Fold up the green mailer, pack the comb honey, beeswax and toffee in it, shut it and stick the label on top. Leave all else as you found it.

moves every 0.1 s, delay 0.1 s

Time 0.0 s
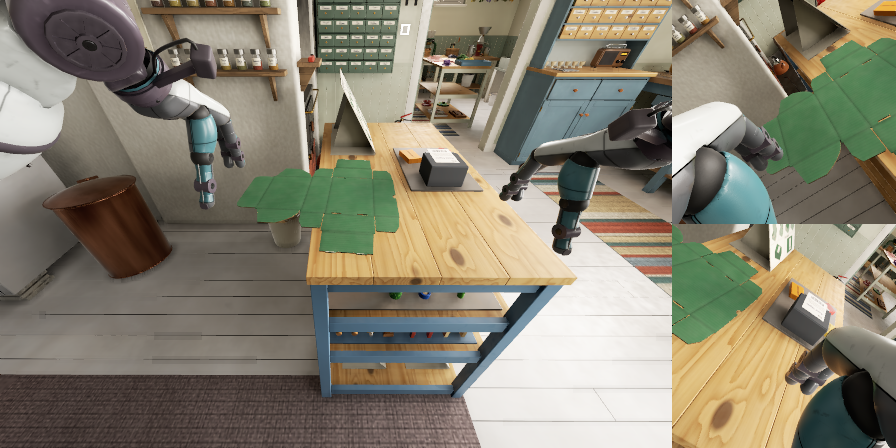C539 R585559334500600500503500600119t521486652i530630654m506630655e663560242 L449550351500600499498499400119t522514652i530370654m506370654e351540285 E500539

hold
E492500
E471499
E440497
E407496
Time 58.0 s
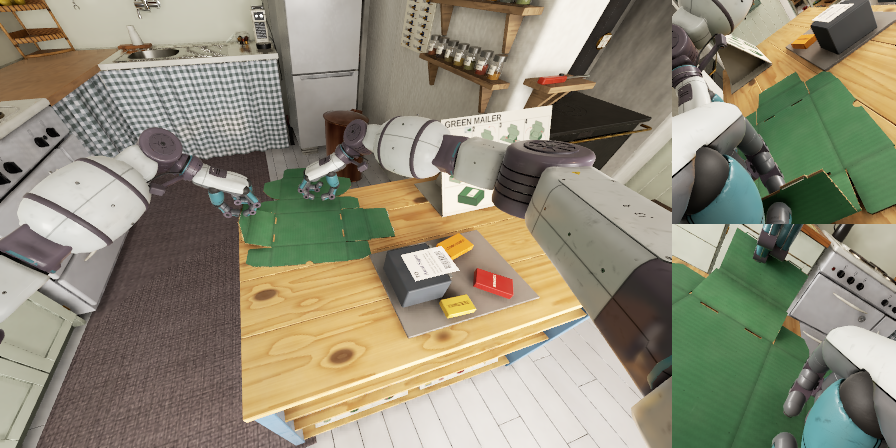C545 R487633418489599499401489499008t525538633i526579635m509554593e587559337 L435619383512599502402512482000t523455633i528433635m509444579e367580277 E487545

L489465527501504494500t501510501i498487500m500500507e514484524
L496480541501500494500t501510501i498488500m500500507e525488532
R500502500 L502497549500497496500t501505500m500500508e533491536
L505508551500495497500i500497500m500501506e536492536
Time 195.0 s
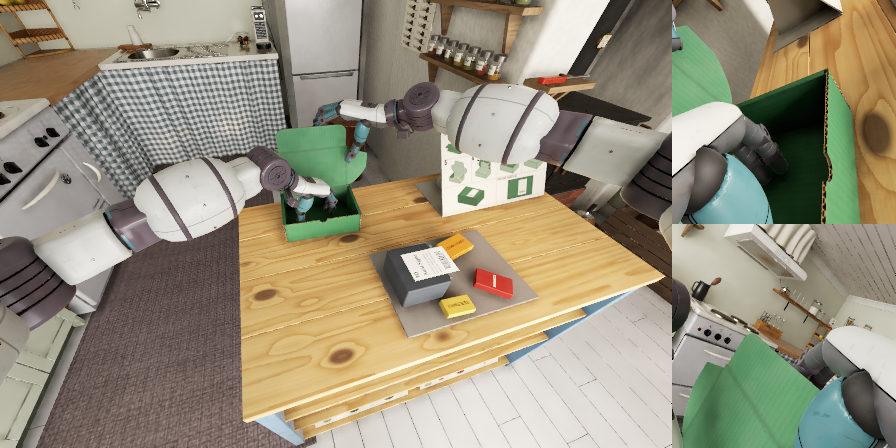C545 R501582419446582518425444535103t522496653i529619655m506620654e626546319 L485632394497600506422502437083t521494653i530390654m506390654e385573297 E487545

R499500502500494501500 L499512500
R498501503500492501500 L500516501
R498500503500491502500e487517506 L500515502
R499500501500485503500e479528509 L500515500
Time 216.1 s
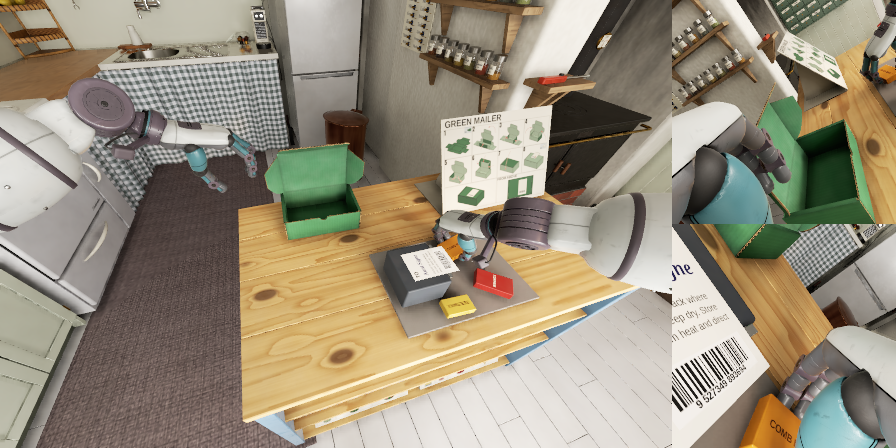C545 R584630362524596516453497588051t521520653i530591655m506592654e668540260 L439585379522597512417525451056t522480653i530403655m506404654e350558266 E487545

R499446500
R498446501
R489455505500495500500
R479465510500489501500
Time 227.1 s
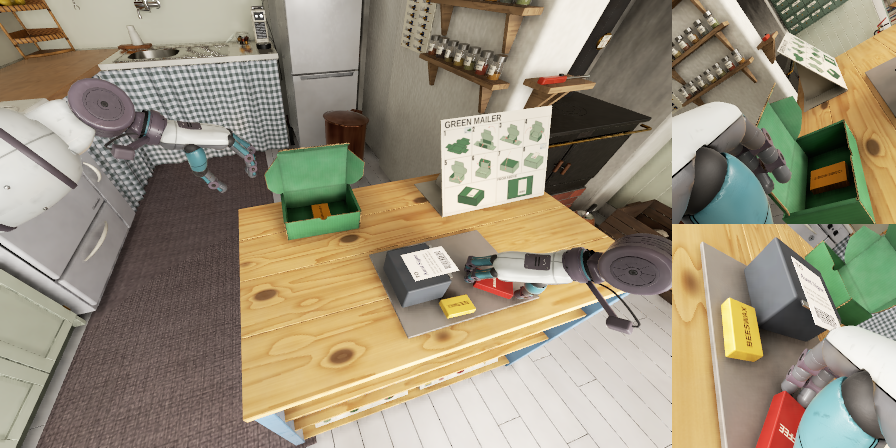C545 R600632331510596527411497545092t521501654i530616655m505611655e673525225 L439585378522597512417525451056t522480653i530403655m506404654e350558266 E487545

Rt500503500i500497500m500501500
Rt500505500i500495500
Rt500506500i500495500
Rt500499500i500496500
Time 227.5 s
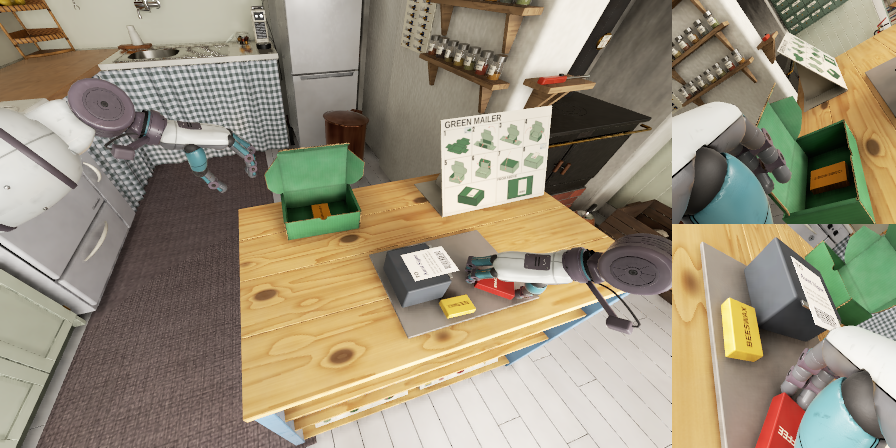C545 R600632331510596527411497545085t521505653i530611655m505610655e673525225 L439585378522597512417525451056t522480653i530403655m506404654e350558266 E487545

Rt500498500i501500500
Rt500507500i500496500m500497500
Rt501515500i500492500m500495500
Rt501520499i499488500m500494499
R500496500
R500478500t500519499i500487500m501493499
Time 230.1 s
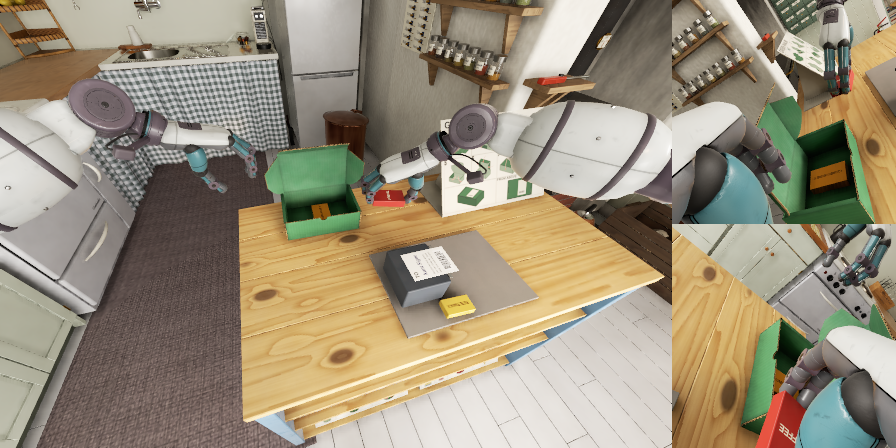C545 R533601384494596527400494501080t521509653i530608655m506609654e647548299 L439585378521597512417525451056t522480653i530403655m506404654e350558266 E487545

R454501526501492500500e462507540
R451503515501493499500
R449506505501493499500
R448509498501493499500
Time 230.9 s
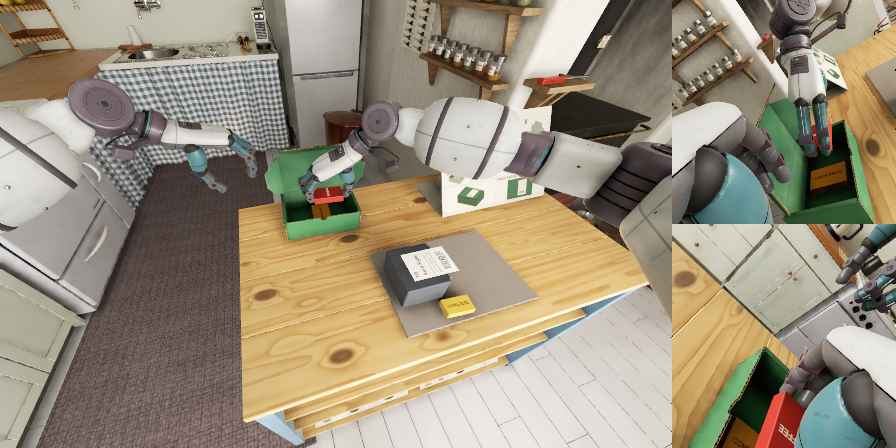C545 R493610393492596527402497481080t522508654i530608655m505609655e616555326 L439585379522597512417525451056t522480653i530403655m506404654e350558266 E487545

R491544513501499500500e485520504
R500541508e493519499
R501531502t500519499i500487500e497515498
R502517500e500508498
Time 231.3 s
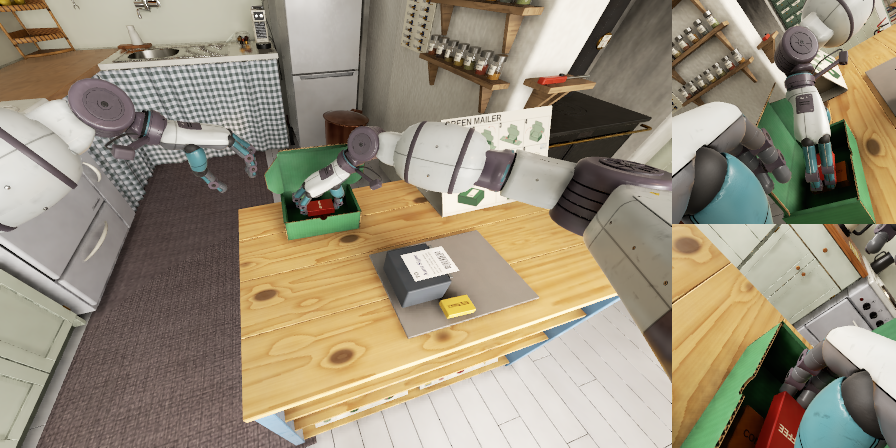C545 R491626397492596527402497480080t522508654i530608655m505609655e610563327 L439585378522597512417525451056t522480653i530403655m506404654e350558266 E487545

R501506499
hold
hold
Rt500515500i500491500m501495500
Rt500505500i500497500m500498500
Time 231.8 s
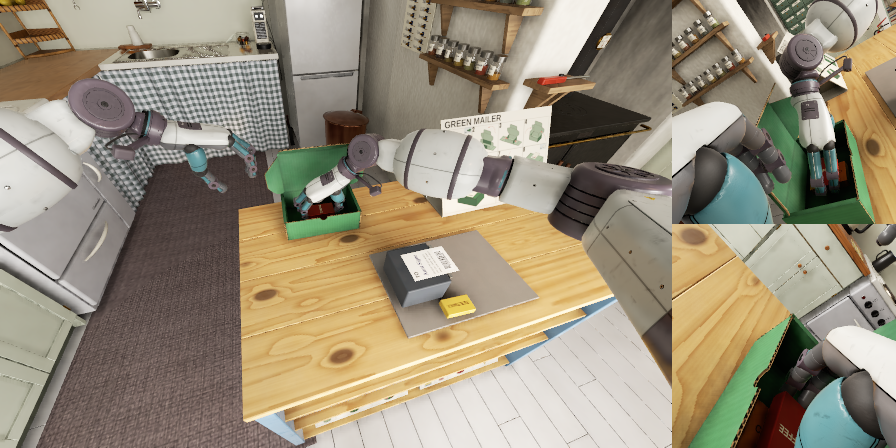C545 R491628397492596527402497480081t521507653i530608655m505609655e611563326 L439585378522597512417525451056t522480653i530403655m506404654e350558266 E487545

Rt500499500i500501500m500501500
hold
Rt500499500i500501500m500501500
Ri500501500m500501500
Rt500497500i500503500m500503500
Rt500493500i500507500m500507500
Rt500491500i500509500m500508500
Ri500506500
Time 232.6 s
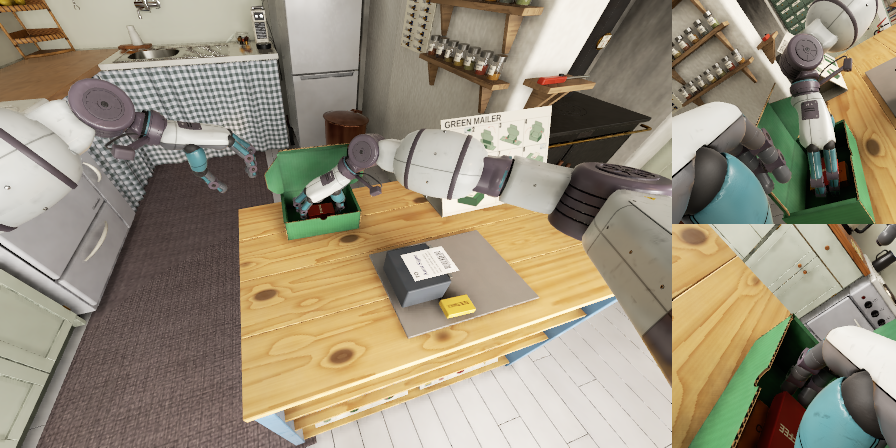C545 R491628397492596527402497480097t521499654i530617655m505617655e611563326 L439585378522597512417525451056t522480653i530403655m506404654e350558266 E487545

Rt500497500
hold
R500496500
R500477500m501500500
R502457498
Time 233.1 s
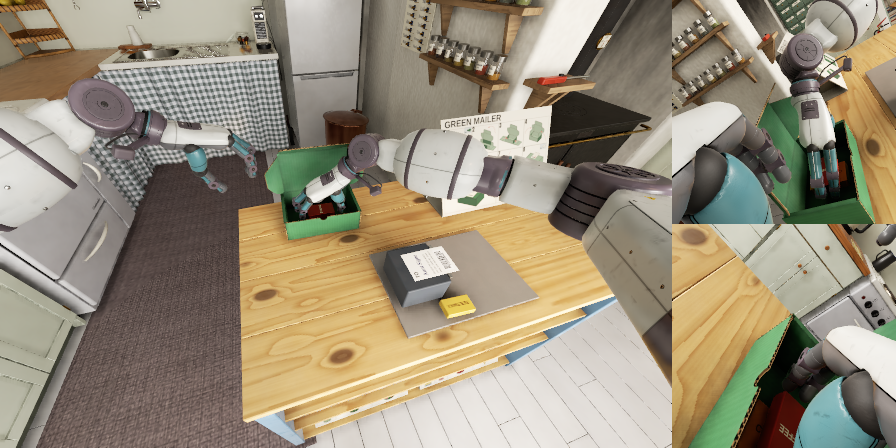C545 R491627397492596527402497480102t521496653i530619655m505619655e611562326 L439585378522597512417525451056t522480653i530403655m506404654e350558266 E487545

R509450490500501500500e515477497
R518457483499502501500e525477490
R534469487499504501500e534483482
R548480496499505502500e539489476
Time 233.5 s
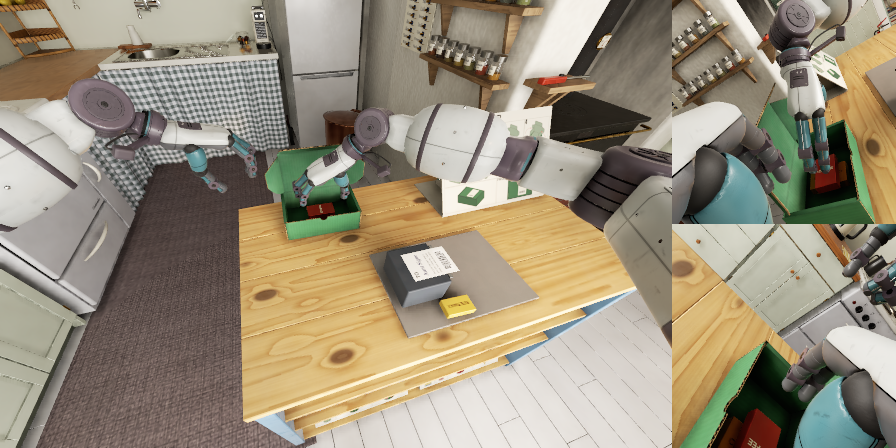C545 R496608392492596528402496483102t521496653i530619655m506619655e621553322 L439585379522597512417525451056t522480653i530403655m506404654e350558266 E487545

R555488501499506502500e540493472
R555490499499506502500e539493470
R551493488499505501500e539492467
R546496475
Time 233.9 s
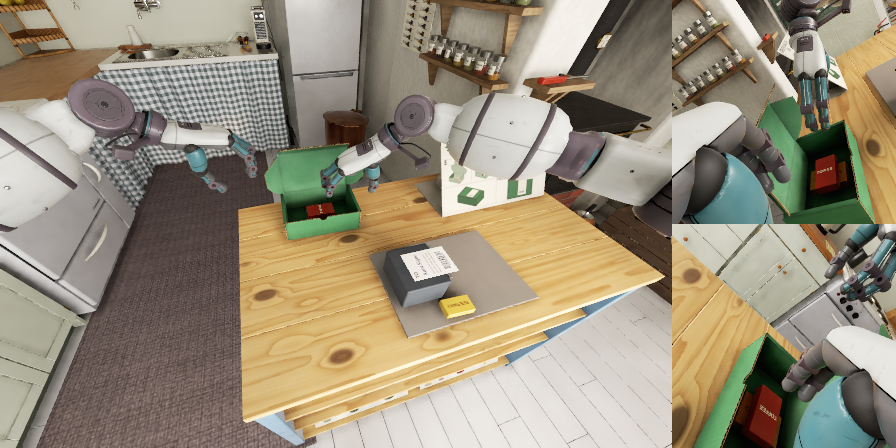C545 R518602391491596528401494491102t521496653i530619655m506619655e638550309 L439585378522597512417525451056t522480653i530403655m506404654e350558266 E487545

R539499464
R534502457499499500500
R532504454499498499500
R532504454499498499500e531487458
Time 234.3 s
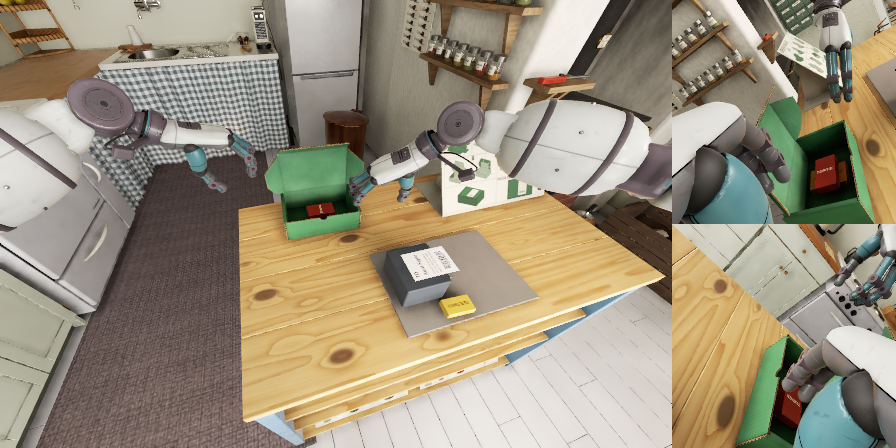C545 R534602375491596528401494492102t521496653i530619655m506619655e652547292 L439585378522597512417525451056t522480653i530403655m506404654e350558266 E487545

R531504454500498499500
R531504454500498499500
R531504453499497499500
R532504453
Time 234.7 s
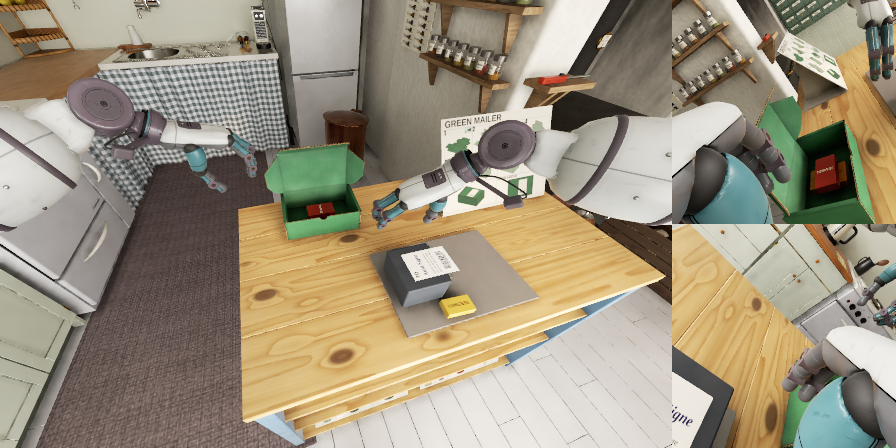C545 R547603355492595529401495489102t521496653i530619655m506619655e664541272 L439584378522597512417525451056t522480653i530403655m506404654e350558266 E487545

R532504454499498499500
R532505455499498499500
R531506454499498499500
R531507454499498499500
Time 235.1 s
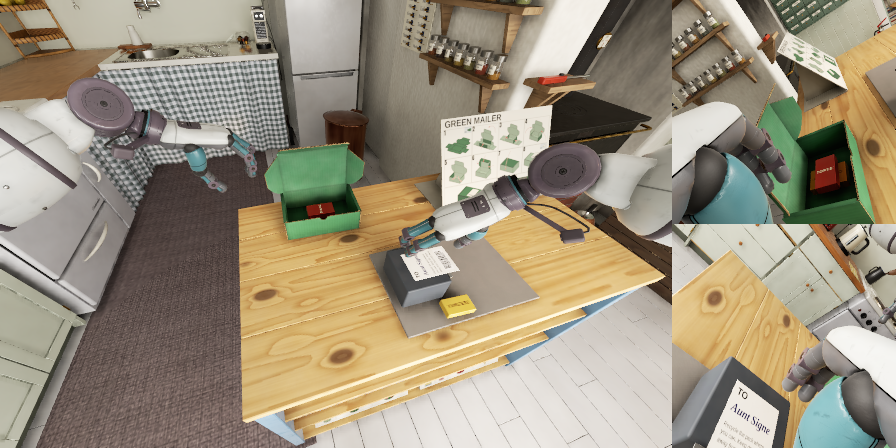C545 R560605335492596528401496486102t521496653i530619655m506619655e671533249 L439584378522597512417525451056t522480653i530403655m506404654e350558266 E487545

R531509454499497500500e508479446
R530508458e504482449
R519505474499499500500
R507503490
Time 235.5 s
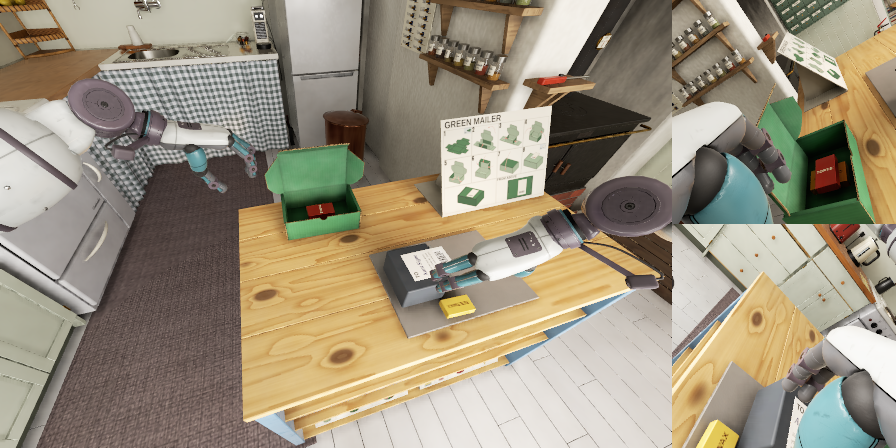C545 R571608318492596528401496483102t521496653i530619655m506619655e673526231 L439585379522597512417525451056t522480653i530403655m506404654e350558266 E487545

hold
hold
hold
hold
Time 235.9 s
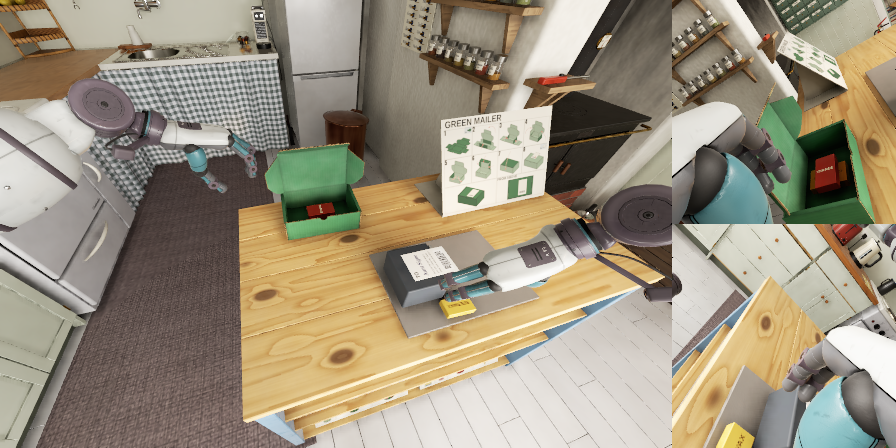C545 R573608315492596527401497483102t521496653i530619655m506619655e673525228 L439585378522597512417525451056t522480653i530403655m506404654e350558266 E487545

hold
R501500500
hold
hold
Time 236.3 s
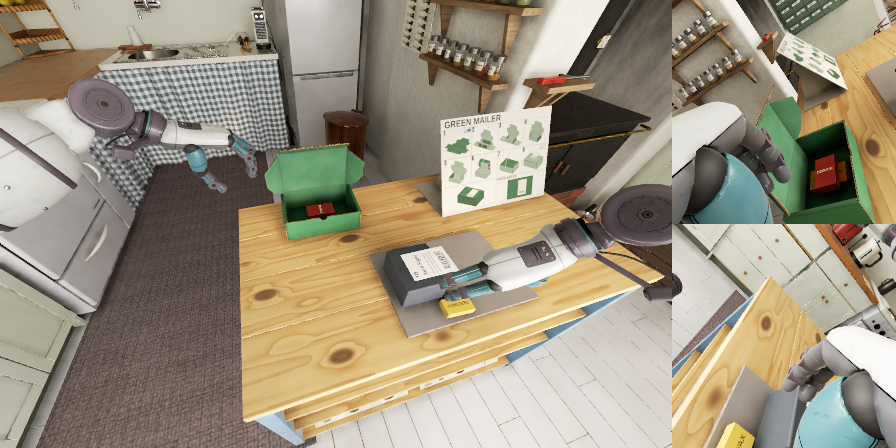C545 R573608316492596527401497483102t521496653i530619655m506619655e673525228 L439585378522597512417525451056t522480653i530403655m506404654e350558266 E487545

hold
R501517500500499500500t500501500i500499500m500499500
R501535500t500504500i500495500m500496500
R501544500500499500500
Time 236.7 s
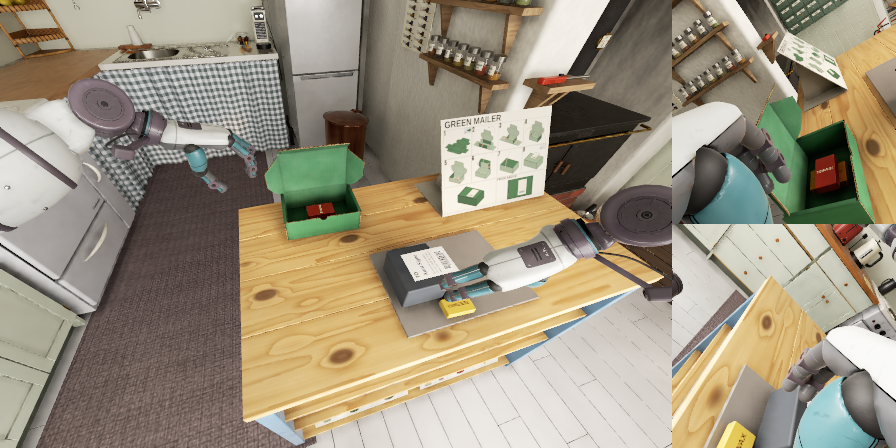C545 R573611316492596527402497483102t521497653i530619655m506619655e673525229 L439585379522597512417525451056t522480653i530403655m506404654e350558266 E487545

R500541500t500504500m500496500
R500534500t500501500m500499500
R500525500t500507501i500495501m500498500
R500513499t500501500i500499500m500499500
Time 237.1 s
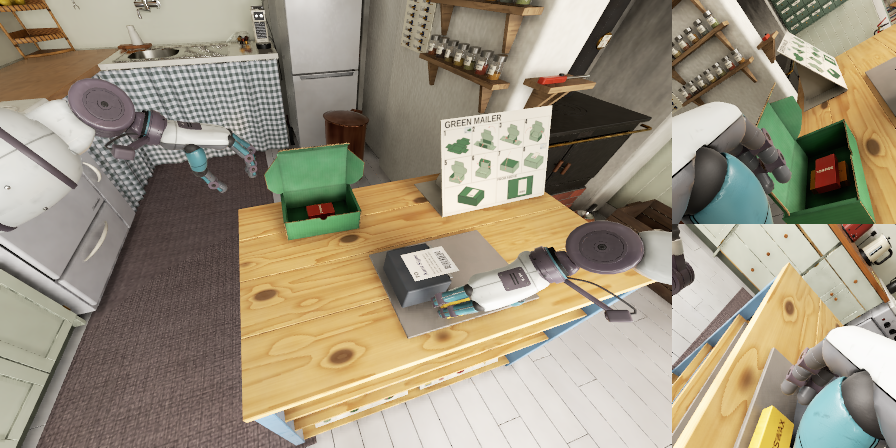C545 R573629316492596527402497482093t521501654i530614655m506614655e672528237 L439585378522597512417525451056t522480653i530403655m506404654e350558266 E487545

Rt500503500i500498500
Rt500507500i500496500m500497500
Rt500498500i500501500m499500500
Ri500503500m500501500
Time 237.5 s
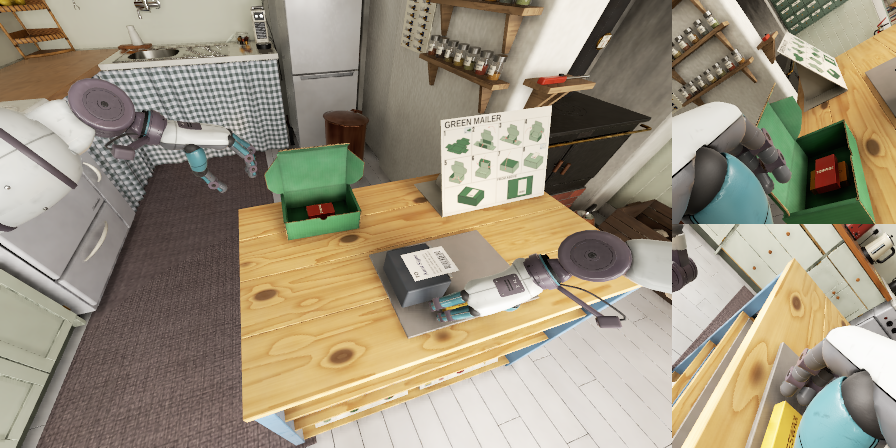C545 R573631315492596527402497482083t522507654i530610655m506612655e673529238 L439585378522597512417525451056t522480653i530403655m506404654e350558266 E487545

Rt500495499
R500500501
hold
R499500501
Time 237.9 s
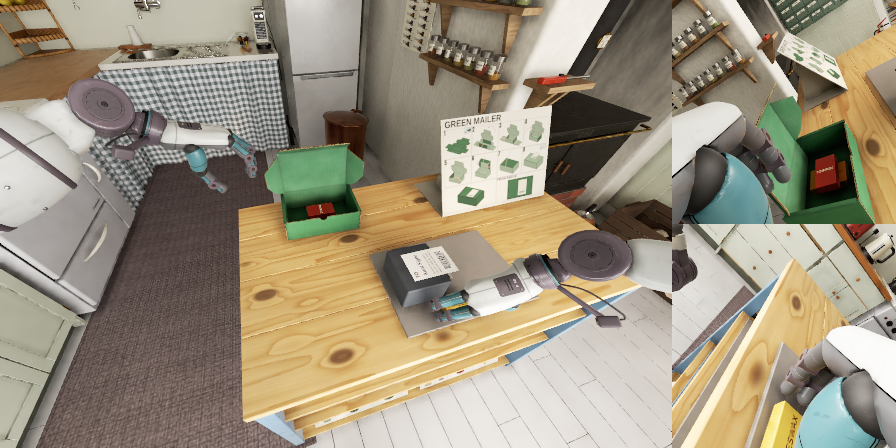C545 R573631316492596527402497482090t521503653i530613655m506614655e673529238 L439585378522597512417525451056t522480653i530403655m506404654e350558266 E487545

hold
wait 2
Rt500505500i500498500m500497500
Rt500506500i500497500m500495500
Rt500506500
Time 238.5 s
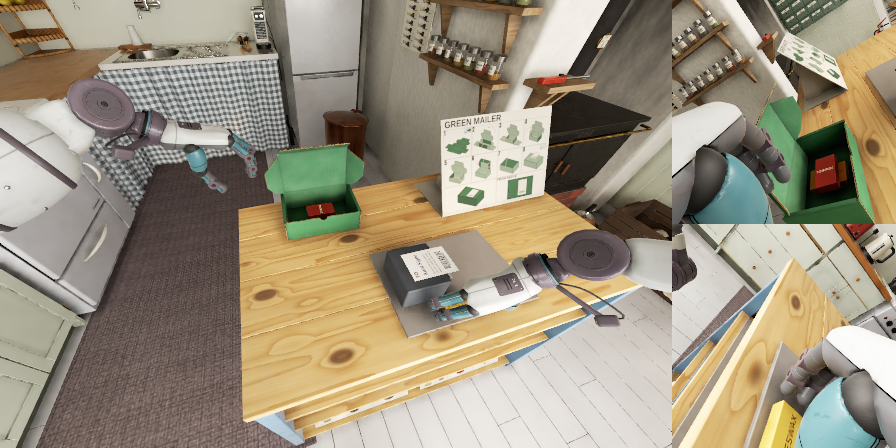C545 R573631316492596527402497482090t522503653i530613655m506613655e672529238 L439585378522597512417525451056t522480653i530403655m506404654e350558266 E487545

Rt500505500i500497500m500495500
Rt500505500i500497500m500495500
Rt500505500i500497500m500495500
Rt500504500i500497500m500495500
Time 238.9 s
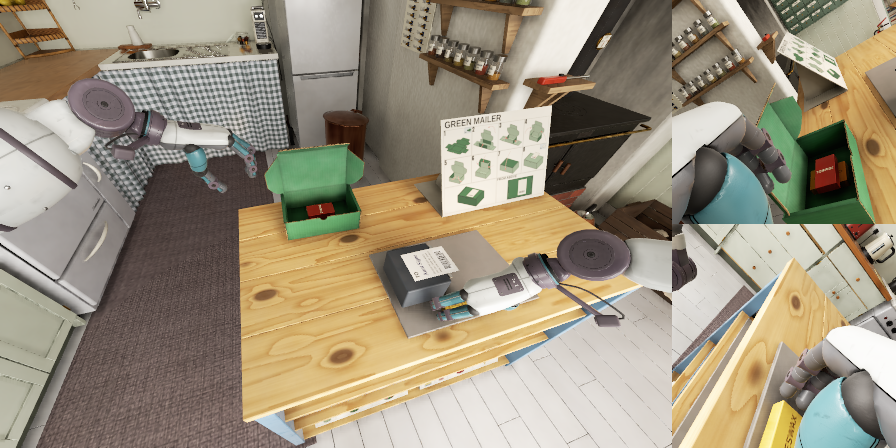C545 R573631316492596527402497482076t522511653i530609655m506606655e672529238 L439585378522597512417525451056t522480653i530403655m506404654e350558266 E487545

Rt500504500i500496500m500495500
Rt500504500m500495500
Rt500499500i500496500m500495500
Ri500496499m500500499
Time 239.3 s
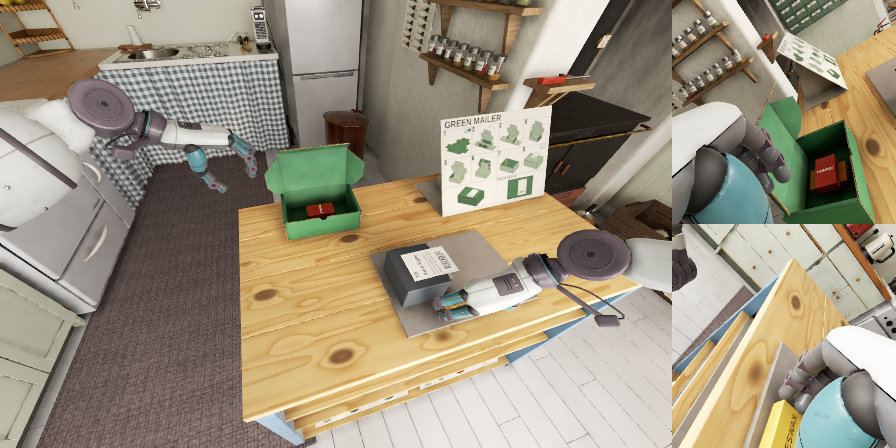C545 R573631316492596527402497482068t522514653i530604655m506601655e672529238 L439585378522597512417525451056t522480653i530403655m506404654e350558266 E487545

Ri500496499
Ri500495500
Rt500501500i500499500
Rt500508500i500496500m500497500
Rt500515499i500492500m500495500
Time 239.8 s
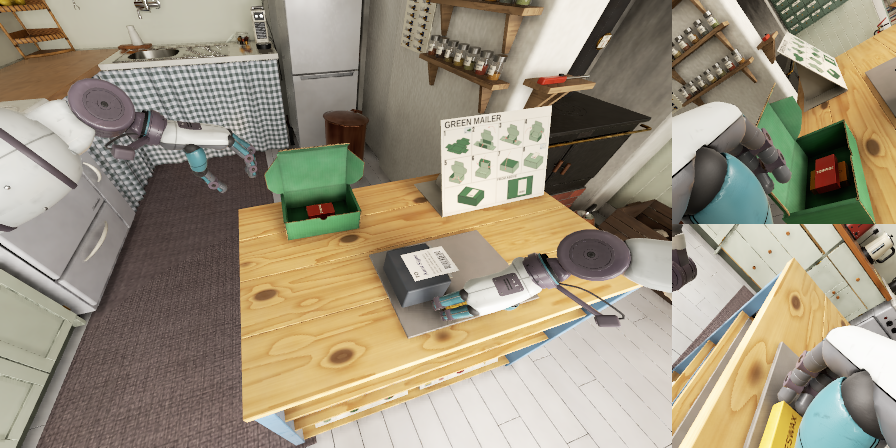C545 R573631316492596527402497482067t522513653i530600654m506601654e672529238 L439585378522597512417525451056t522480653i530403655m506404654e350558266 E487545

Rt501520498i500489499m500494499
Rt501518498
R507492495t501519498i500487499m500493499
R518478486e502487467
R521463482m500495500e502484454
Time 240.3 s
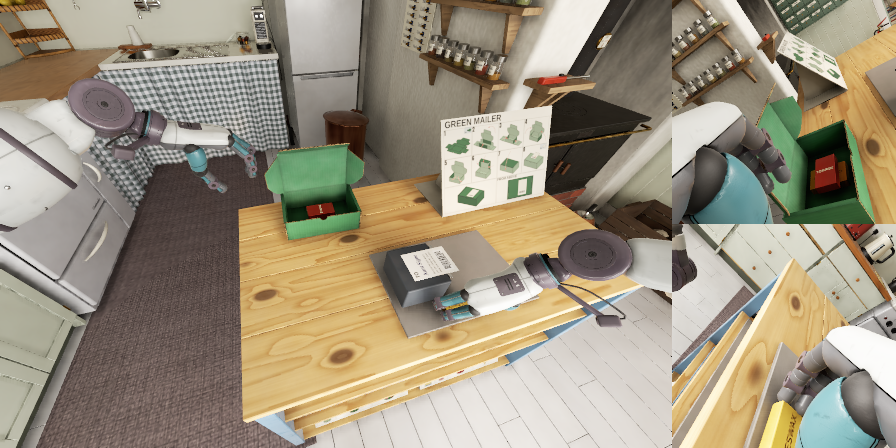C545 R575629314492596527402497482062t521516653i530601655m506597654e673526231 L439585378522597512417525451056t522480653i530403655m506404654e350558266 E487545

R513452487i499486498m500497500
R504447496
R500446502
R492455513
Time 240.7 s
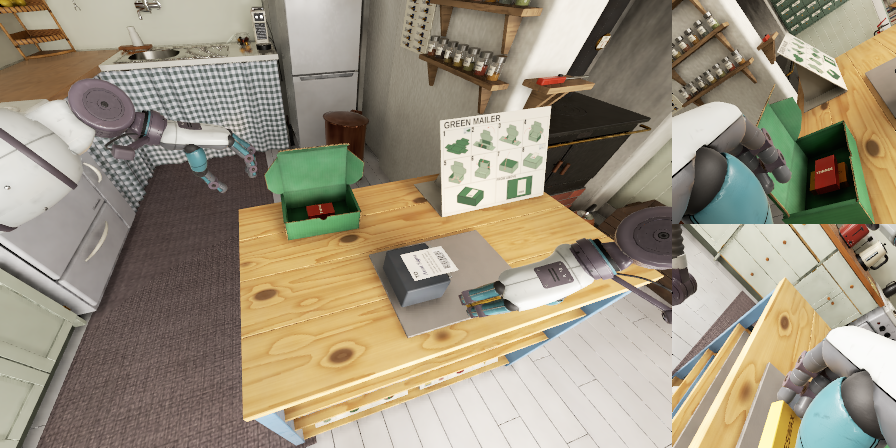C545 R580609310492596528402497482062t521516653i530600655m506597654e672521218 L439585379522597512417525451056t522480653i530403655m506404654e350558267 E487545

R481472527500501500500
R472487540500502500500
R467497545499502501500
R466501546500502501500
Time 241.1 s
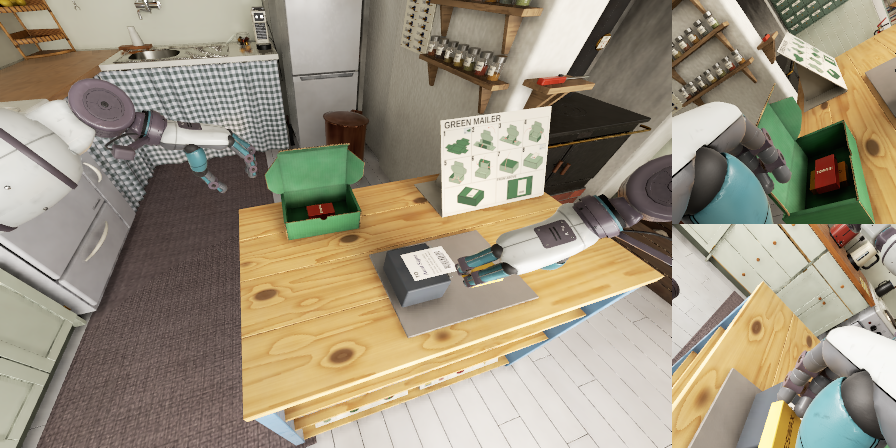C545 R572598322493596527401497484062t521516653i530600655m506597654e673527236 L439585379522597512417525451056t522480653i530403655m506404654e350558267 E487545

R467502545
R467501545501502501500t503518498
R467501545501502501500
R466501545501502501500
